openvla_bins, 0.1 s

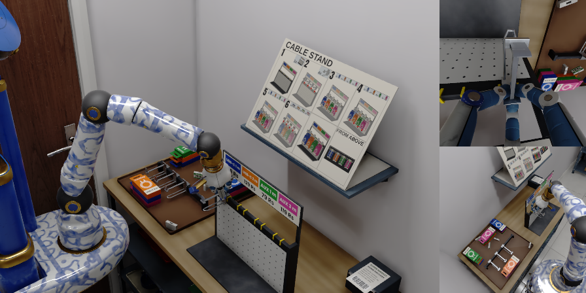R 8 147 1736, 17 60 78, -18 -76 62, 4, tips 0 -10 146, 8 4 147, -10 5 148. Base. Camera 1290, 0 -84 -54

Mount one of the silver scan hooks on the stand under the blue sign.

128 129 128 130 127 126 0 129 126 129 131 129 130 123 130 130 128 128 128
